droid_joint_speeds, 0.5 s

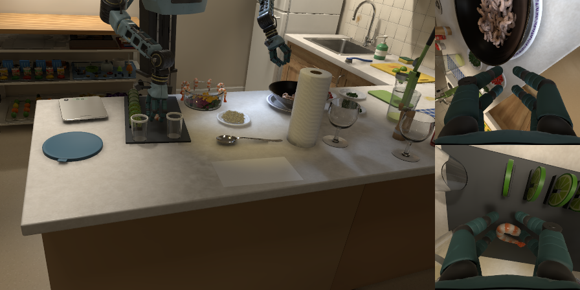R joints 52 59 -76 71 71 -70 -146, 478 -454 960, -3 -11 -99, -94 35 -1, 25, tips 18 -21 130, 19 20 130, -19 27 131, -19 -27 131. L joints 70 70 -96 118 34 -59 77, 511 307 1073, 57 12 -81, -80 -13 -58, 15, tips 19 16 131, 19 -15 131, -19 -16 131, -19 15 131. Torso joints 913. Base. Camera 1549 -1264 1570, -59 65 -47, 71 70 9

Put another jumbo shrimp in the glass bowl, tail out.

[0.15, -0.30, 0.03, 0.52, -0.27, -0.81, 2.08, 0.78, 0.000, 0.000, 0.000, 0.000, 0.000, 0.000, 0.000, 0.000, 0.000, 0.000, 0.000, 0.000, 0.00, -0.01, 0.00, -0.01, 0.00, 0.00, 0.00, 0.87, 0.000, 0.000, 0.000, 0.000, 0.000, 0.000, 0.000, 0.000, 0.000, 0.000, 0.000, 0.000, 0.001, 0.000, 0.000, 0.000]
